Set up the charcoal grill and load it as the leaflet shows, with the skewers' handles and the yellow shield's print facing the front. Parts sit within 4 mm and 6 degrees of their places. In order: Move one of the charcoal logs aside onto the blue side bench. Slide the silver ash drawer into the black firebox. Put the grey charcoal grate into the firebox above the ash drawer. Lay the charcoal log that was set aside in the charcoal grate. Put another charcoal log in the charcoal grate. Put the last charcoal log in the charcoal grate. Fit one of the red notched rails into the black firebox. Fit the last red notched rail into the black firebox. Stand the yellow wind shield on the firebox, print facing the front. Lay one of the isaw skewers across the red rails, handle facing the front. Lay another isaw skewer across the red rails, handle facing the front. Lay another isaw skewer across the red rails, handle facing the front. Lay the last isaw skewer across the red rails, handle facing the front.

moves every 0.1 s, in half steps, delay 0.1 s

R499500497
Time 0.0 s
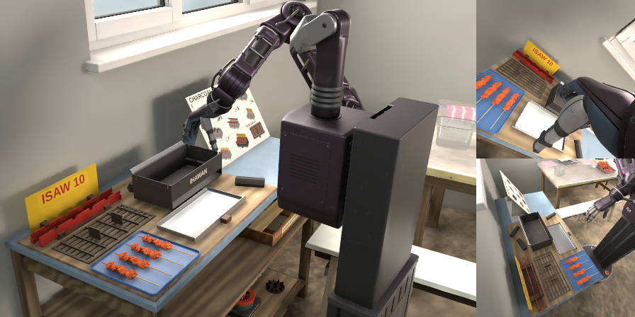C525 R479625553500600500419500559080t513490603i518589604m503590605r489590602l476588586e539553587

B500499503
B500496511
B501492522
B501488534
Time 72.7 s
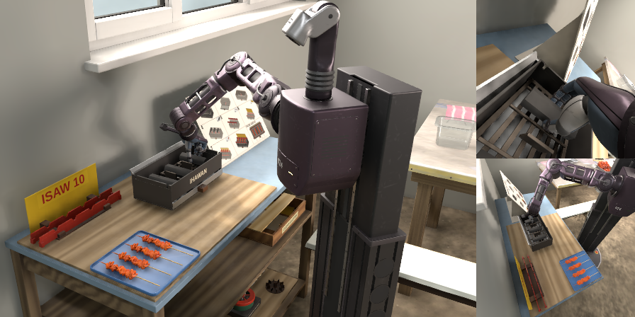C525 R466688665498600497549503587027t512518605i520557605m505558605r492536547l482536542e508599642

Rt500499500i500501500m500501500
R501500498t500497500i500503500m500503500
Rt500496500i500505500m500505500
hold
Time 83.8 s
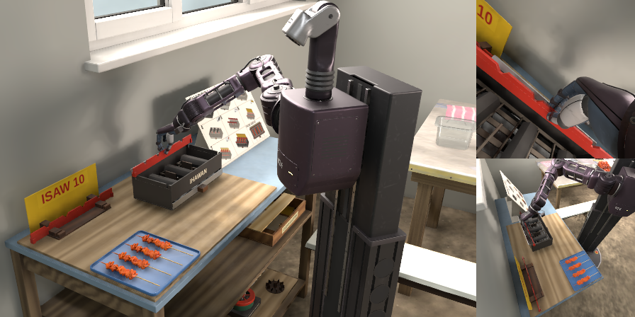C525 R441675652488599505412487546000t512532604i520545605m505545605r491536547l482536543e526602646

R499506497
R499504497
hold
hold
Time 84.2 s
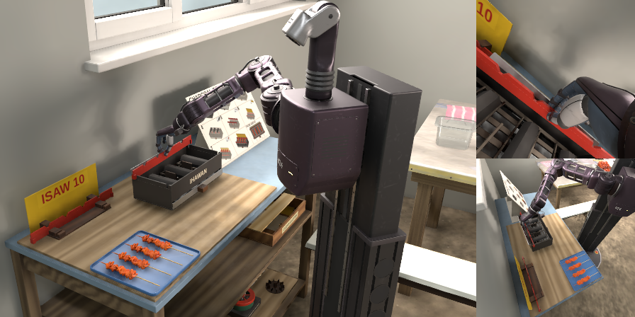C525 R441677652488599505412487546000t512532604i520545605m505545605r491536547l482536543e525602646

hold
hold
R501504498497502501500
R503510499494502500500
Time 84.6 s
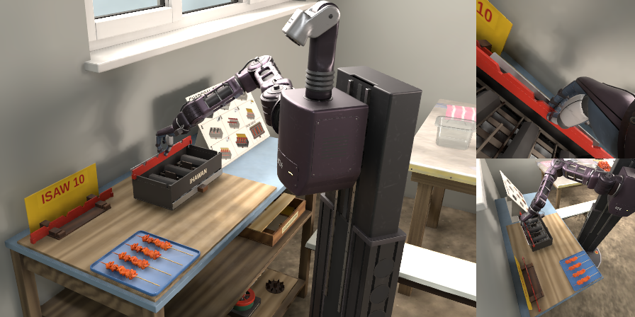C525 R441677652488599505412487546000t512532604i520545605m505545605r491536547l482536543e525602646

R501510498
R501508498t500507498i500498499m500497499
Rt500502500i500499500m500499500
Rt500499500i500501500m500501500
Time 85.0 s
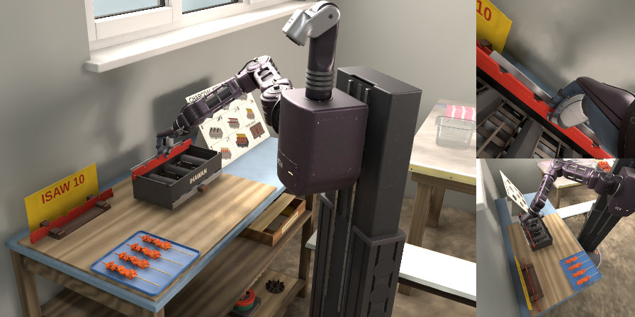C525 R441679652488599502413488547000t512532604i520545605m505545605r491536547l482536543e524603646

Rt500497500i500503500m500503500
Rt500495500i500505500m500505500
Rm500504500
Rt500498500i500504500m500504500r500500501l500498502
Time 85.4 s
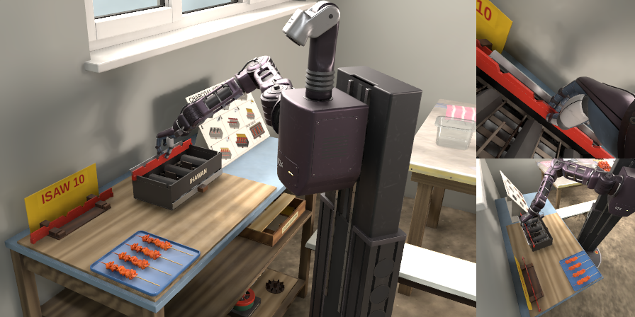C525 R441679652488599502413488547006t512529604i520548605m505548605r491536547l482536543e524603646

Rt501499500r500498505l500499502
Rr500499504l501498504
Rl500499502
Rr500500502
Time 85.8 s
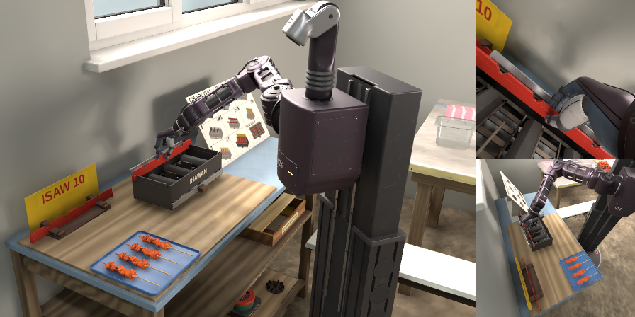C525 R441679652488599502413488547012t512527604i520552605m505552605r492534551l482534545e524603646

Rl500500501
Rr500500502
Rr500500502l501500501
R501486498m500501500l500500501
R501462498l500500501
R489446483499500502500r500500501l500500501
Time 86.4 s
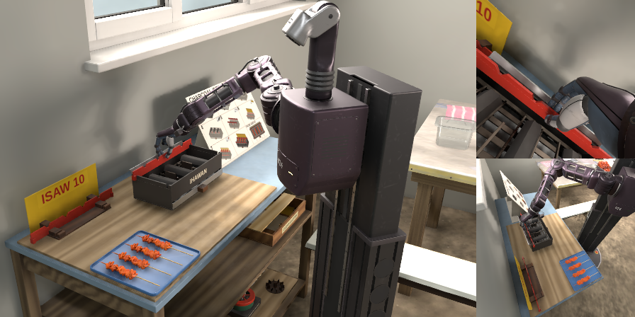C525 R441677652488599502413488547013t512527604i520552605m505552605r492534554l482533548e525602646

R469446462502500505500l501500501
R448462437504500506500r500499501l501500501
R431480423506500506500
R426496415506502506500l500500501
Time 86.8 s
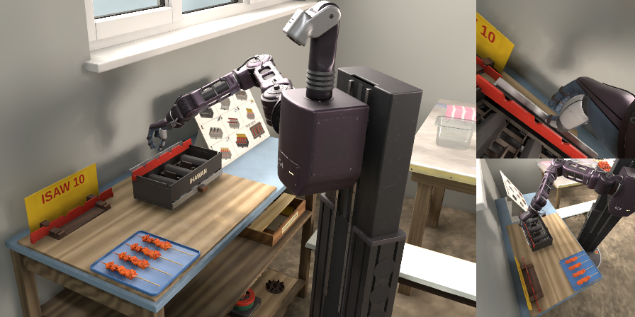C525 R434668644485599504413485547013t512527604i520552605m505553605r492534555l482533549e523601646

R425502412506502508500
R426504413506502508500
R428504416506500508500
R428508416506500508500
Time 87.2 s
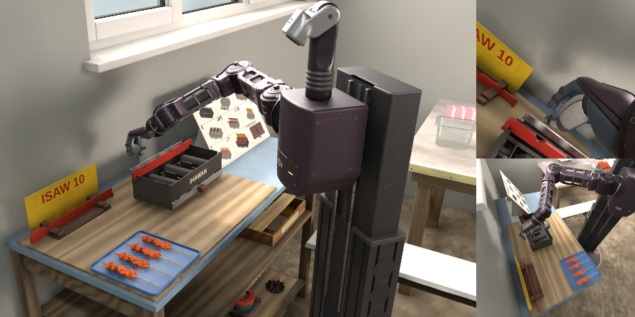C525 R419669628480598508415479547013t512527604i520552605m505553605r492533556l482533550e507606642

R428512416506500508500
R430516416506502508500
R430520416507502509500e415522439
R430526416507502509500
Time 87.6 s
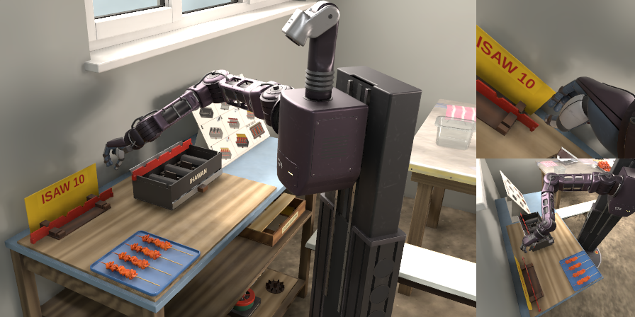C525 R404671611475596512416473547013t512527604i520552605m505553605r492533556l482533550e489611633

R429526418507500509500
R434530422506500508500
R438528428506500508500
R450524438504502506500
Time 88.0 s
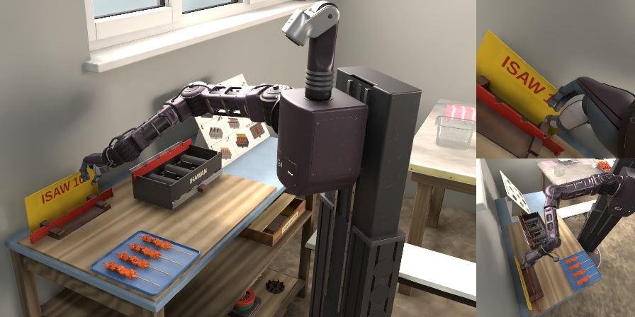C525 R390677596470594516418466546013t512527604i520552605m505553605r492533556l482533550e474617618

R462518451502500505500
R477508469503500503500e478508460
R490502486501500503500
hold
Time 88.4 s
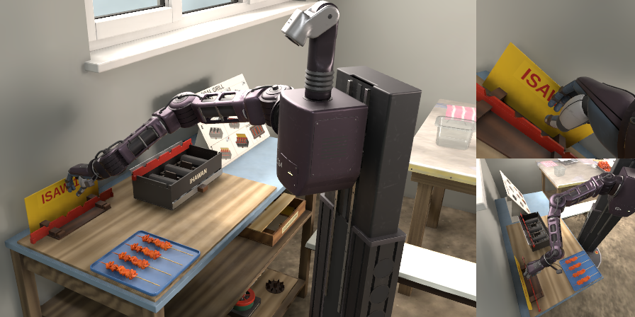C525 R382681587468593519419463546013t512527604i520552605m505553605r492533556l482533550e466621606

hold
hold
hold
R504498499
R506498500
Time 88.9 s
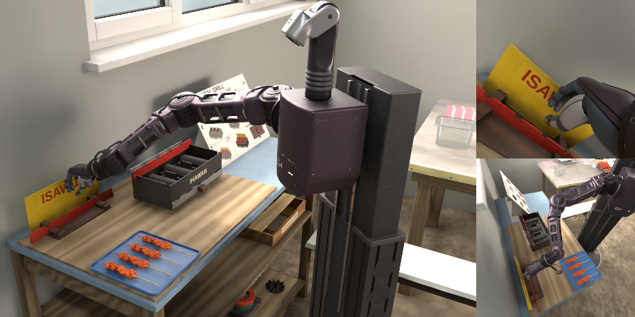C525 R382681587467593518419463546013t512527604i520552605m505553605r492533556l482533550e466621605

hold
hold
hold
R497522503
R491548507
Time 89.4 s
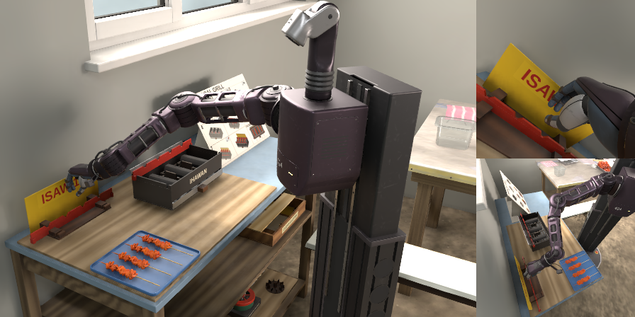C525 R382681587467593518419463546013t512527604i520552605m505553605r492533556l482533550e466621606

R487566508500502500500
R489566507
R492556504
R497542503t500505500i500495500m500495500
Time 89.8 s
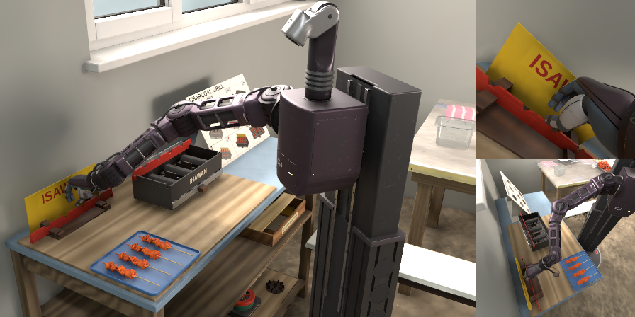C525 R380692589468593518420463547013t512527604i520552605m505553605r492533556l482533550e465628600

R499524502
Rt500505500i500495500m500495500
Rt500499500i500495500m500495500
Rt500499500i500495500m500495500
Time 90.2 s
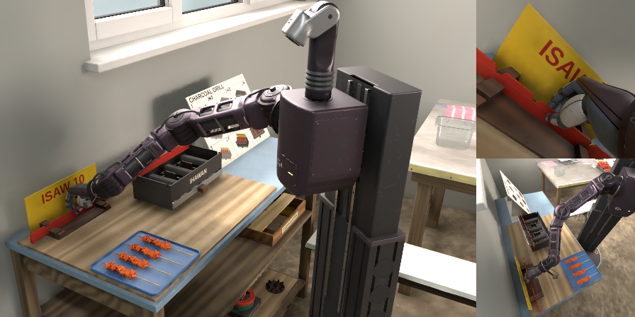C525 R379698590468593518420463547005t512530605i520548605m505548606r492533556l482533550e465632597

Rt500502500i500497500m500498500
Rt501508498i499499499m500499498r500500499
Rt501513496i499497498m500497497r500500497l500500498
R501490498l501500498
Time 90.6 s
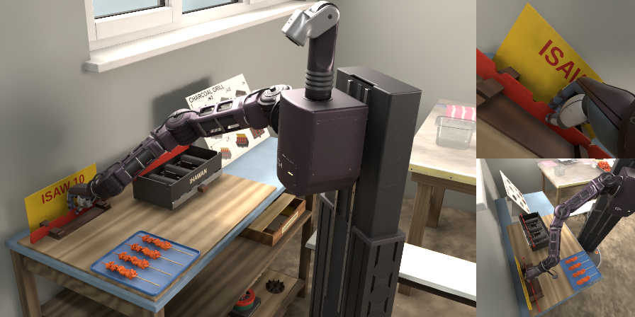C525 R379698590468593518420463547002t512529605i520544606m505545605r492533555l482533550e465632597

R500474500i499496498m500496498
R503456499r500500498l501500498e496470518
R513444494r500500498
R516442491r500500498l500500498
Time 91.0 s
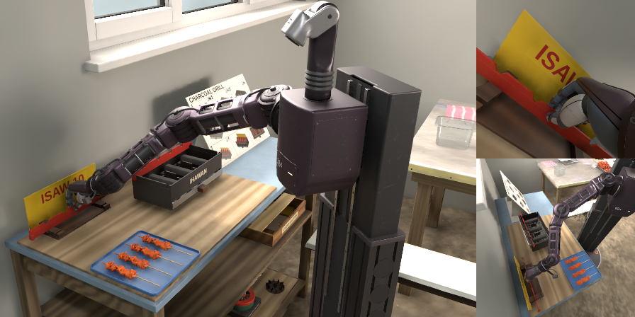C525 R379694590468593518420463547001t512531604i520544605m505545605r492533553l483533548e465629598

R518450491
R511466493r500500498l500500498
R508482496
hold
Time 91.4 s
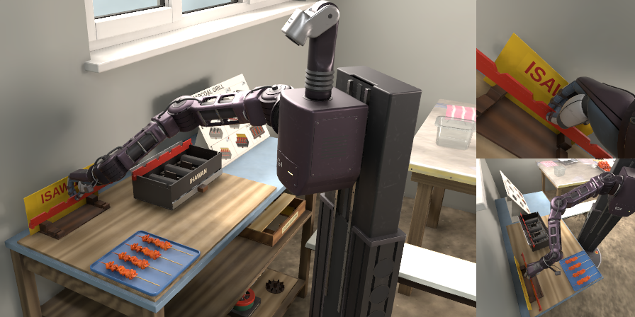C525 R382685588467593518420463547000t512532604i520544605m505545604r492533550l482533545e466623604

Rr500501498l500501499
hold
R503494497
R511472493501500498500
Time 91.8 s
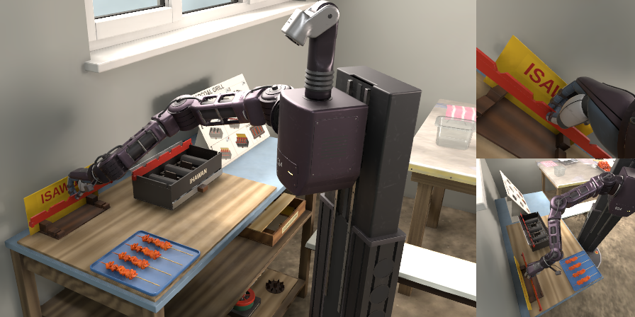C525 R382685588468593518420463547000t512532604i520544605m505545604r492534548l482534544e466623604

R522446491499500497500r500501499l500501499
R540422495498500495500
R558414503496500494500
R578428521496500492500e545456573
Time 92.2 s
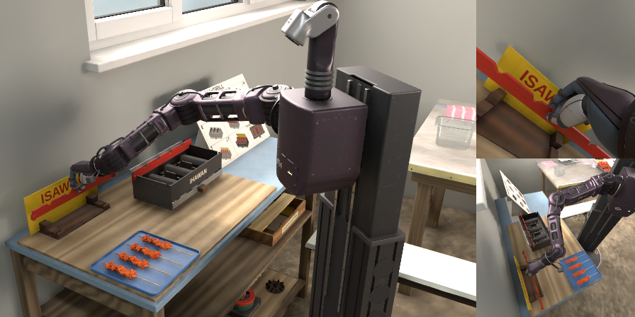C525 R385676587469593518419464547000t512532604i520544605m505545604r492535547l482535543e467619609

R592452539496500492500r499501500e559464580
R598478553497500490500e568472579
R599492562495500490500
R598500564494500492500
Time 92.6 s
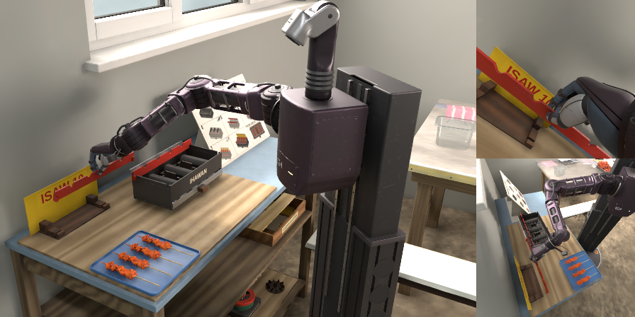C525 R402666594474595515417470548000t512532604i520544605m505545604r491535547l482535543e478612624

R600500565496500492500
R600500565498500493500
R600500565496500492500
R598502564496500492500
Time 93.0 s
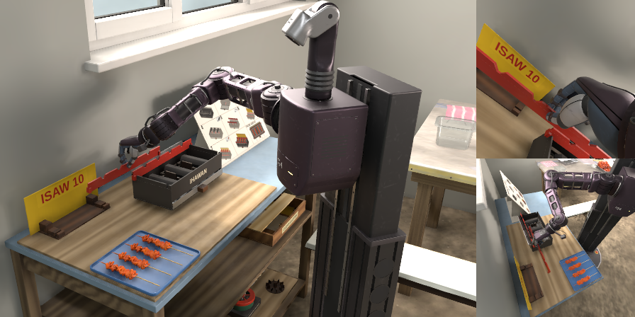C525 R421666606478597513416475548000t512532604i520544605m505545604r491536547l482535543e495608637

R598502564496500492500
R597502563496500492500e613476529
R597500561496500492500e618478520
R597500561496500492500
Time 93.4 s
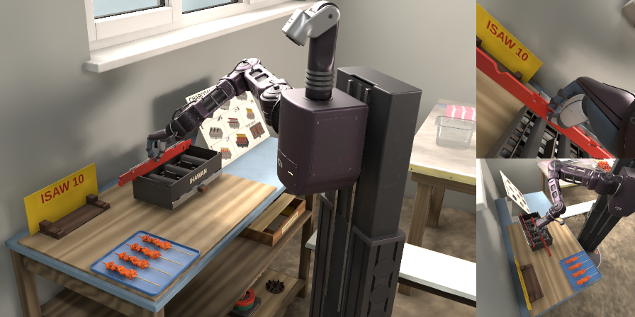C525 R441666619483598510415480549000t512532604i520544605m505545604r491536547l482535543e517603645

R597500561496500492500
R590504559496500492500
R578508550498500493500
R553518535498500495500
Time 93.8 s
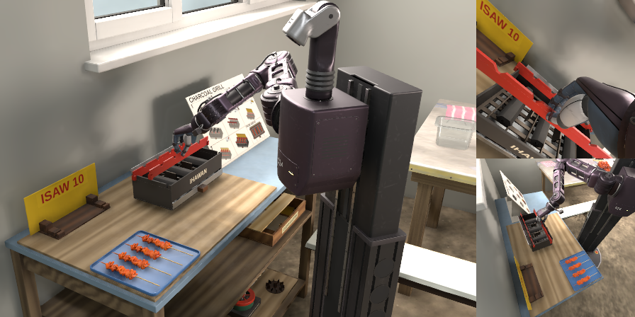C525 R460667632487599507414486549000t512532604i520544605m505545604r491536547l482535543e540597645

R531524521498500495500
R512520508
hold
hold
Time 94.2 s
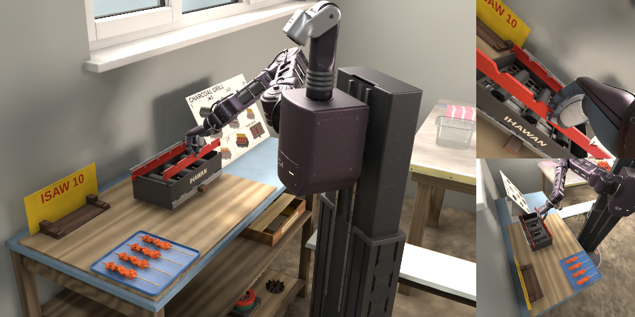C525 R469671637490599505414489549000t512532604i520544605m505545604r491536547l482535543e548595644

hold
Rt500511496i500497499m500497499
hold
R495500496
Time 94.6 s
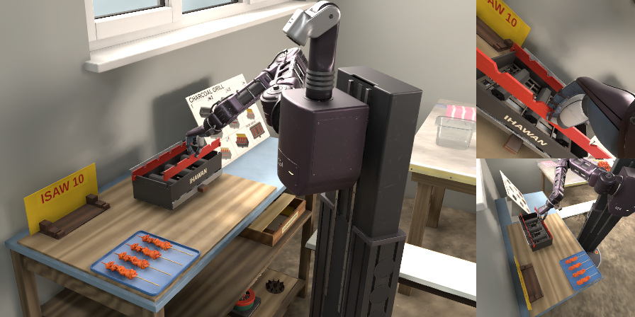C525 R469671637491599505414489549000t512532604i520544605m505545605r491536547l482535543e547595644

hold
hold
hold
R499504496504506499500
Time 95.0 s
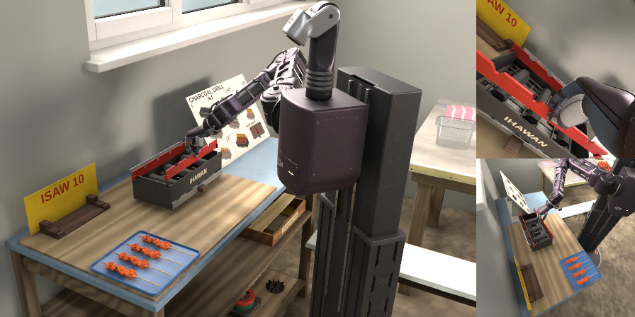C525 R468671637491599506414489549000t512532604i521545605m506545605r491536547l482535543e547595644

R499508496507512498500
Rt502510497m499495498
R499502497503506499500
hold
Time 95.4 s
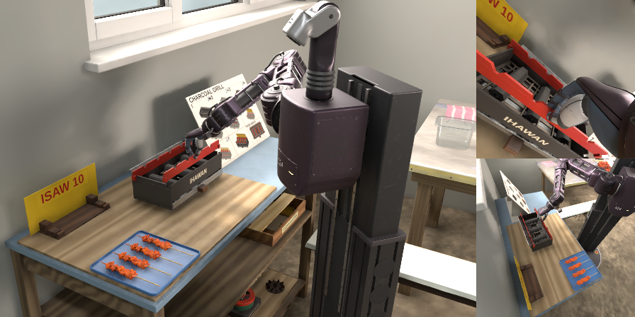C525 R468672637492599509416488553000t512532604i521545605m506545605r491536547l482535543e545597645

hold
hold
R501502496500496500500
R503506497498492499500
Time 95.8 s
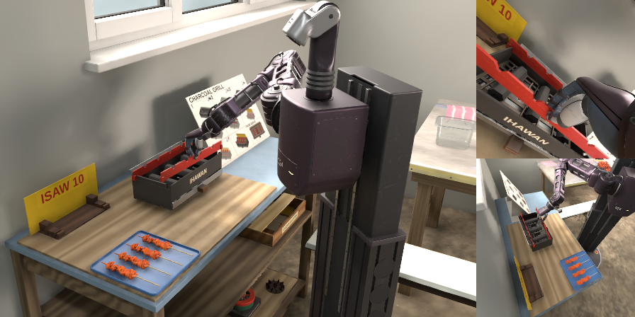C525 R468672637492599509417488554000t513532604i521545605m505545605r491536547l482535543e544597645

R505510498
R503510497
R501510496
R501508496
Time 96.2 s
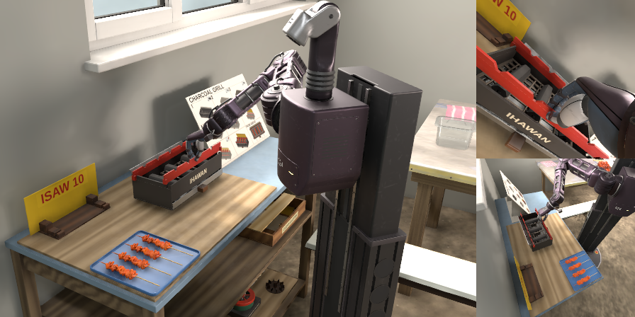C525 R469674637492599508415489552000t513532604i521545605m505545605r491536547l482535543e545598645

R501506496
R501504498
R499504497
hold
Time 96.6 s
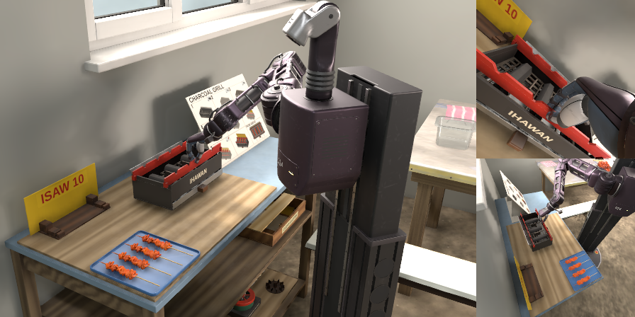C525 R469676637492599508415489552000t513532604i521545605m505545605r491536547l482535543e545598645

hold
hold
R498504499494500494500
R496508501489498490500
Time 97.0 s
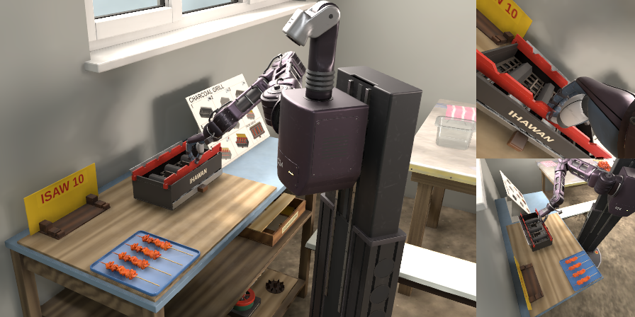C525 R469676636492599508415489552000t513532604i521545605m505545605r491536547l482535543e544599645

R496510501
R496508499497500497500t501507497i499497499m500497498
Rt500502499i500499499m500499499
Rt500499500i500501500m500501500
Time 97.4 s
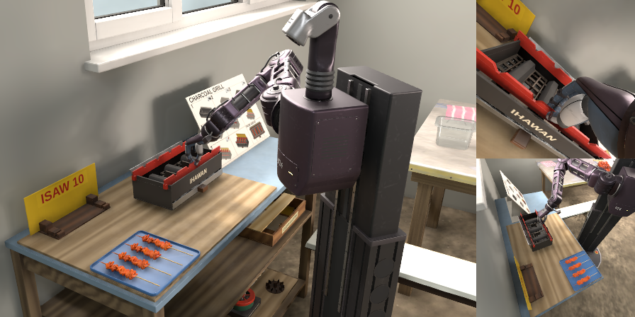C525 R469678637497600503414496551000t513532604i521545605m505545605r491536547l482535543e542597645

Rt500497500i500503500m500503500
Rt500495500i500505500m500505500
Rt500495500i500506500m500506500r500500503l501498502
Rt500497500r500499503l501498503
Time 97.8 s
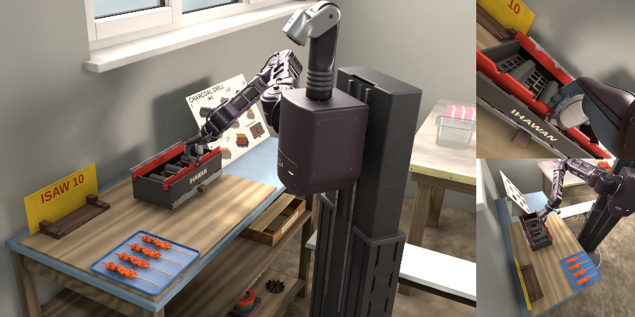C525 R468678637497600503414496552006t512529604i521548605m505548605r491536547l482535543e542597645

Ri499502500m500502500r500499506l500499504
Rr500499504l500499503
Rr500500503
Rr500500502l500500501
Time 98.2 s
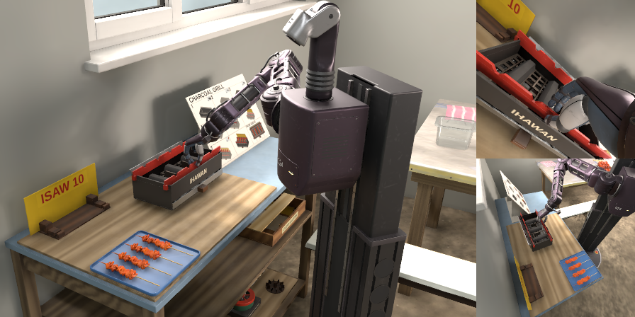C525 R468678637497600503414496552013t512526604i520552605m505552605r491534553l482533547e542597645

Rl500500501
Rl501500501
Rr500500501l501500501
R501486498i500501500l501500502
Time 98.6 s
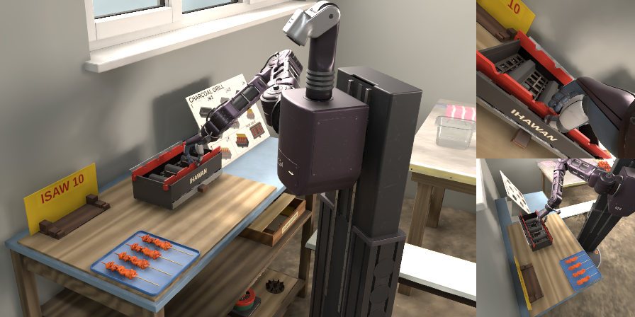C525 R468678637497600503414496552013t513526604i520552605m505552605r491534554l482533549e542597645

R501460498r500499501l500500501
R482444490l500500501e505480498
R454442475e476494502
R423454460
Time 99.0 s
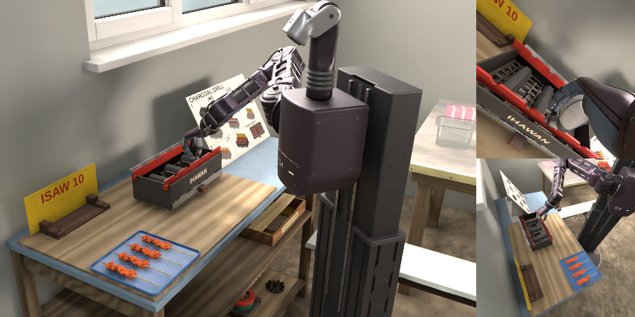C525 R467671636497600503414496552014t512526604i520553605m505552605r491534556l482533550e543594645

R404468454502498501500
R397478449501498503500
R398482447
R399482448501500503500
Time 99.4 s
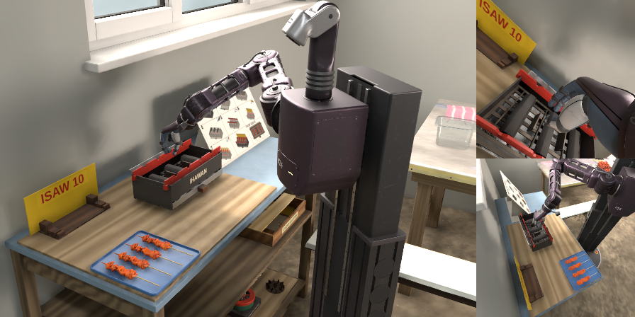C525 R448665627496600503414495551014t512526604i520553605m505552605r491533556l482533550e528598646

R399482448501500503500
R399484448
R398484447501500503500
R397486449
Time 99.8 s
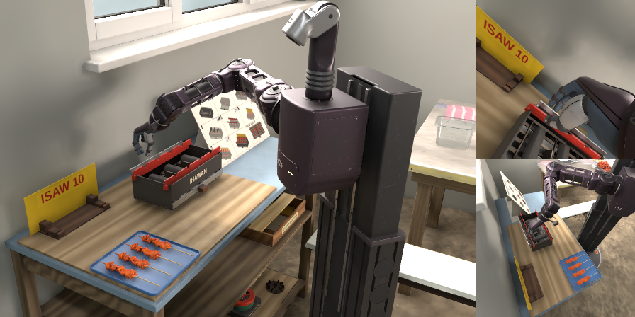C525 R427661617495600503414494551014t512526604i520553605m505552605r491533556l482533550e508604642

R399490450501498504500
R399492448
R398494447e414516438
R397496449503500503500
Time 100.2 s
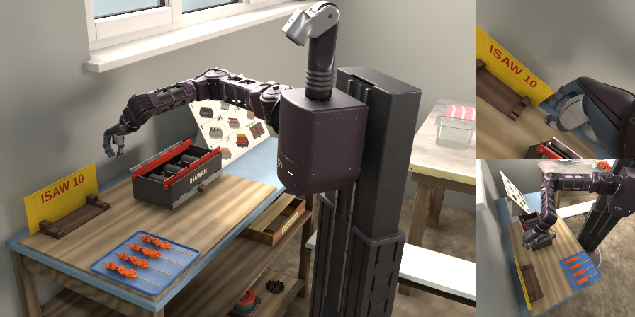C525 R407660607494600503414493550014t512526604i520553605m505552605r491533556l482533550e489610633

R397496449
R403498451
R408498453501500504500
R421498460
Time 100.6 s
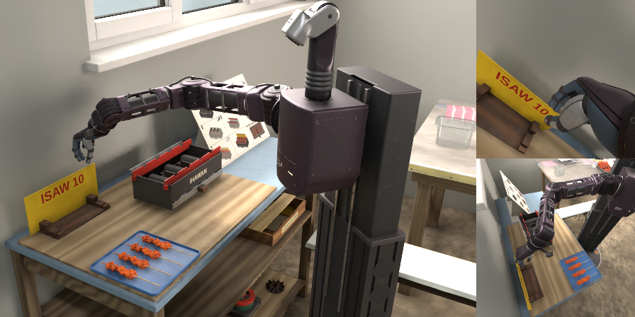C525 R386659597494600504414493550014t512526604i520553605m505552605r491533556l482533550e472612617

R438498470502498505500
R460498482
R483498494
hold
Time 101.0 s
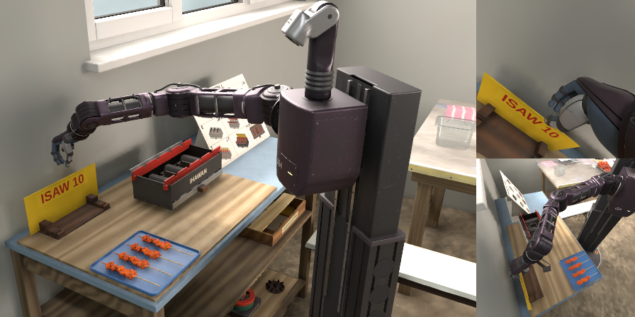C525 R375660592492600505413491549014t512526604i520553605m505552605r491533556l482533550e463614603

hold
hold
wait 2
R504498499
hold
